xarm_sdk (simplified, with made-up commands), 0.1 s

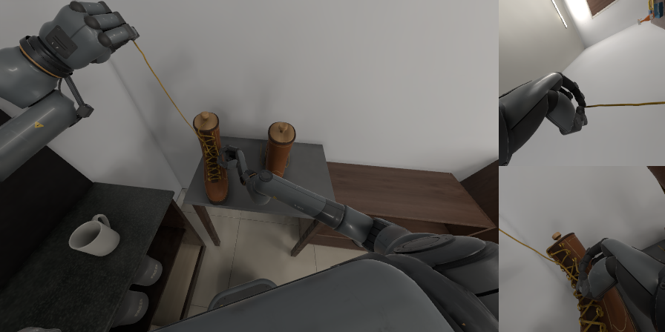R 589 -24 164, 53 85 -8, 84 -50 22, 0, tips 17 40 108, 24 51 110, 6 44 66, -13 42 58. L 607 97 547, 72 -69 1, 59 61 -53, 0, tips 17 -40 107, 24 -50 109, 6 -45 66, -13 -42 58. Base. Camera 125 -20 630, 62 -17 -76, -27 -96 0
right.set_servo_cartesian([588.9, -24.2, 164.5, 109.1, -76.3, 129.6])
right.set_gripper_position(0)
right.move_thumb(17.4, 39.5, 107.8)
right.move_index(24.3, 51.4, 109.5)
right.move_middle(5.6, 44.1, 65.8)
right.move_ring(-13.5, 42.2, 58.0)
left.set_servo_cartesian([607.2, 97.2, 547.0, -88.6, 58.1, -132.4])
left.set_gripper_position(0)
left.move_thumb(16.8, -39.9, 107.4)
left.move_index(24.2, -50.0, 108.8)
left.move_middle(5.6, -44.9, 65.6)
left.move_ring(-13.5, -42.1, 57.8)
base.move(0.0, 0.0, 0.0)

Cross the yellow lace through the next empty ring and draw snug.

right.set_servo_cartesian([588.0, -24.3, 164.3, 108.8, -76.2, 130.0])
right.move_thumb(18.3, 42.7, 105.8)
right.move_index(24.2, 47.0, 107.0)
right.move_middle(5.6, 44.1, 66.0)
right.move_ring(-13.3, 42.4, 58.6)
left.set_servo_cartesian([605.6, 95.7, 571.0, -88.8, 60.3, -132.6])
left.move_thumb(17.6, -43.5, 105.7)
left.move_index(24.3, -46.0, 106.4)
left.move_middle(5.6, -44.4, 65.9)
left.move_ring(-13.3, -42.4, 58.4)
